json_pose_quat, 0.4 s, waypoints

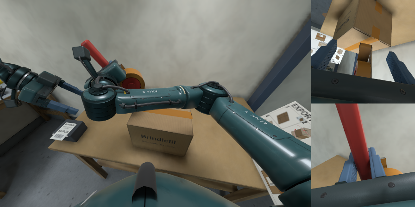R 495 139 453, 98 19 0, 16 -86 48, 22. L 427 261 354, 14 -66 -74, 98 20 1, 94. Base. Head -4 41. Camera 113 -5 599, 75 -5 -66, -7 -100 0
{"right": {"position": [0.495, 0.139, 0.453], "rotation": [0.109, 0.666, 0.237, 0.698], "gripper": 0.022}, "left": {"position": [0.427, 0.261, 0.354], "rotation": [0.284, 0.590, 0.721, -0.228], "gripper": 0.094}, "base": [0.000, 0.000, 0.000], "head": [-0.070, 0.717]}

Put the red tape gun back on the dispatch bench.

{"right": {"position": [0.495, 0.138, 0.454], "rotation": [0.112, 0.665, 0.240, 0.699], "gripper": 0.001}, "left": {"position": [0.427, 0.260, 0.354], "rotation": [0.283, 0.590, 0.721, -0.228]}, "base": [0.002, -0.064, 0.104]}
